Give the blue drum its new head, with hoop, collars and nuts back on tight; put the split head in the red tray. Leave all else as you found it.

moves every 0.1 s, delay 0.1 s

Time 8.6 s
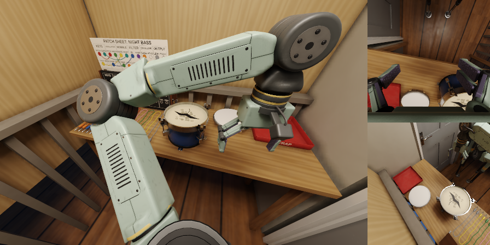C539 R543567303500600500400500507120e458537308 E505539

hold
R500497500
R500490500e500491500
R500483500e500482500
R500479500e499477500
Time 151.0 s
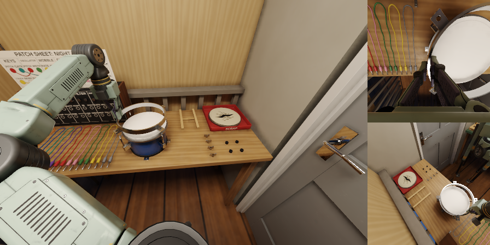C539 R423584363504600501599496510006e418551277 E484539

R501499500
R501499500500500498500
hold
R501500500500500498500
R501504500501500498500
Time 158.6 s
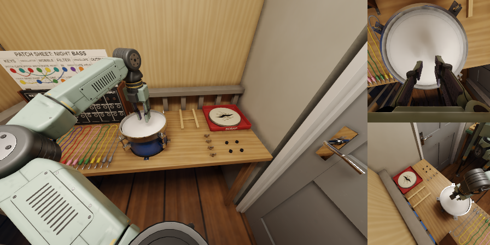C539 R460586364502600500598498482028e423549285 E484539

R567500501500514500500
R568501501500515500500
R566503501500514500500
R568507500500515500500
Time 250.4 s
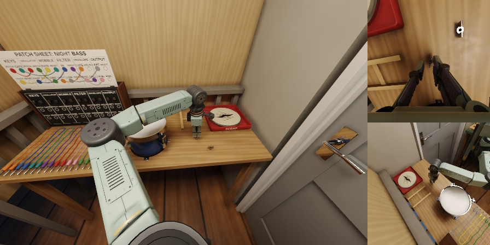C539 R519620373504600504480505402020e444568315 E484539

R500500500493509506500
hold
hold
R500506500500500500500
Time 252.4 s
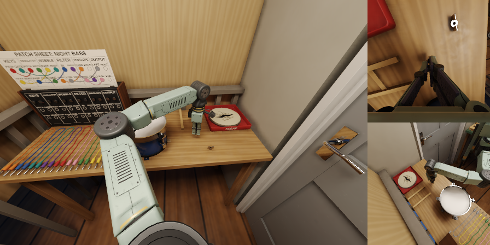C539 R516614374501600500486500401003e447564316 E484539

R470446511500462501500
R466445513500457501500
R464447514500455500500
R462456515500453500500
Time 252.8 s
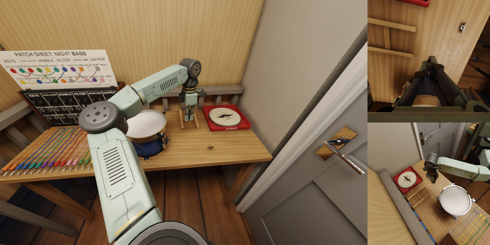C539 R503592379500600500543500410003e446552312 E484539

R461467515500450500500
R461480515500449501500
R460488516500449501500
R460495516500449501500
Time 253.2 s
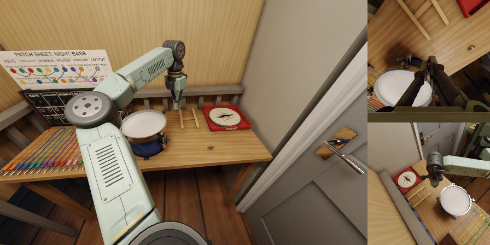C539 R487581385500600500592499460003e446545309 E484539

R461499515500450500500
R467504513501458500500
R474508510501468501500
R485512506500481501500
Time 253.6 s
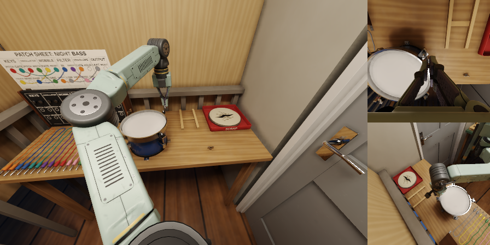C539 R472583391500600500597500523003e446544308 E484539

R494513503500491500500
R499509501
R500504500
hold
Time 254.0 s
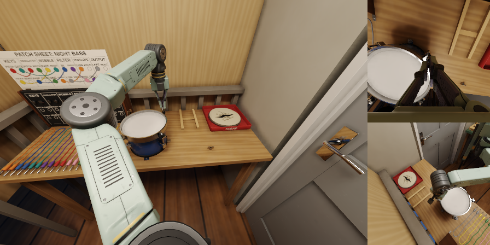C539 R471586391500600500596500527003e444546307 E484539

hold
R500503500
R500506499
R500508499
R500508500
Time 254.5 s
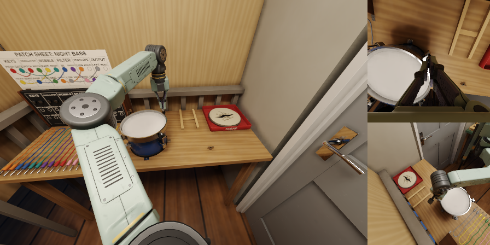C539 R471588391500600500596500527003e444547307 E484539

hold
hold
R500502500500522500500
R500502500500544501500
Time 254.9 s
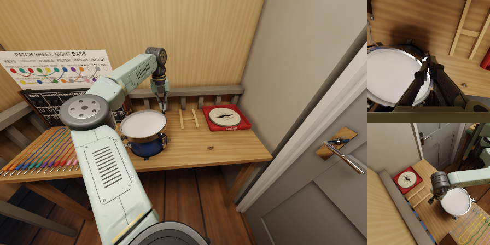C539 R471589391500600500597500525003e443547307 E484539

R500502500500556501500
R500502500500553500514
R500502500500536500500
hold
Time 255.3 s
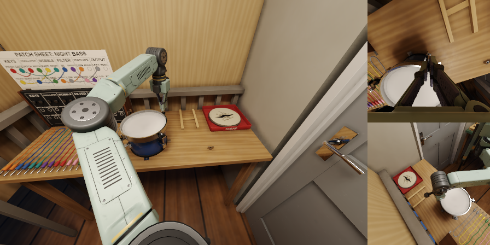C539 R471589391500600500589500455006e443550308 E484539

R500500500500503500500
hold
hold
hold
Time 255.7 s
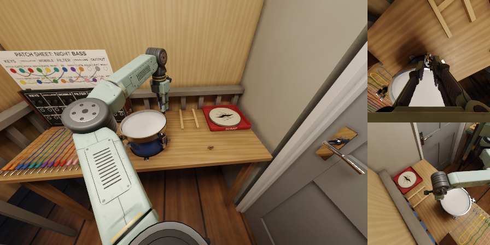C539 R471589391500600500586500450020e443550308 E484539

R500497500
R500493500
R500491500
R500492500
R500495500
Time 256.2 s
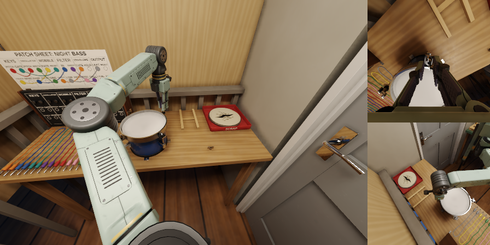C539 R471587391500600500586500450020e443549308 E484539

hold
hold
hold
R489500503500500500480
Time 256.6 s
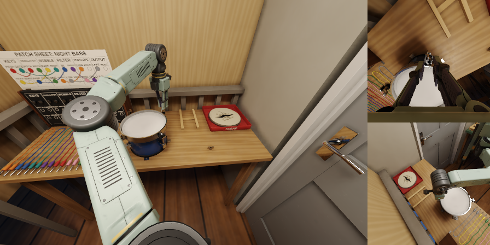C539 R471586391500600500586500450020e444548308 E484539

R479501506
R482507505
R495511505
R511509518500501500500
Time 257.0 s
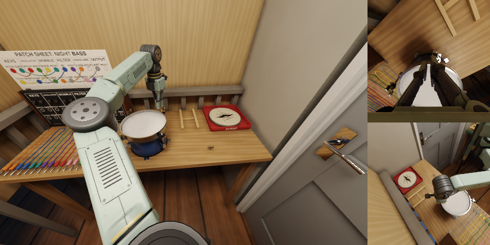C539 R466589394500600500586500450000e443550309 E484539

R523504529
R531501513500502500500
R530500486
R516499465501502500500
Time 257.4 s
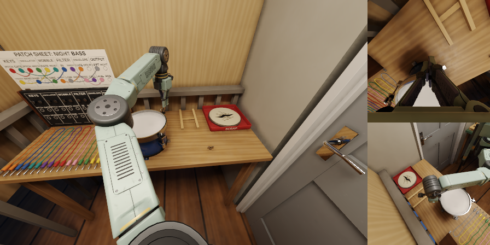C539 R476589397500600500585500448000e450550313 E484539

R500499460
R479500466499501500500
R466500479499501500500
R463500498499502500500
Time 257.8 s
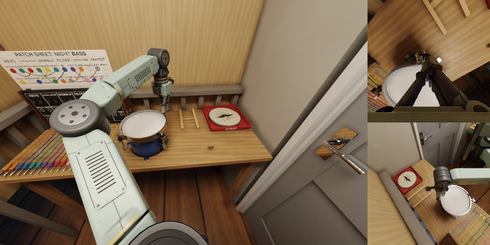C539 R470589385500600501584501446000e437549303 E484539

R470500514
R489501523499501500500
R507501527500501500500
R523500533500502500500
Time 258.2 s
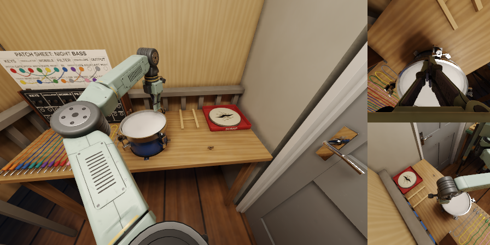C539 R464589392500600500583500444000e442551308 E484539

R530500534
R534501512500502501500
R529500484501502501500
R514499464
